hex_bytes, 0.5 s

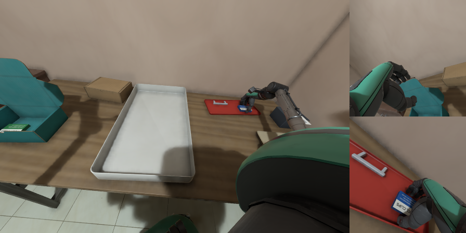R 489 434 598, 0 100 0, 0 0 100, 62, tips 15 8 125, 21 86 125, 4 86 125, -12 86 122, -26 84 110. L -448 112 302, -26 81 53, 34 58 -74, 45, tips 15 -17 124, 21 -77 125, 4 -77 125, -13 -78 121, -28 -79 109. Base. Head -31 35. Camera 1279, 5 68 73, 100 -8 0

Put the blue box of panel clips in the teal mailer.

8007FD83180080080060F7FE81E8007FF7CE8008017D48008017DF800800800800800800800800800800876800800800800800800800800800800800800800800800800800800800800
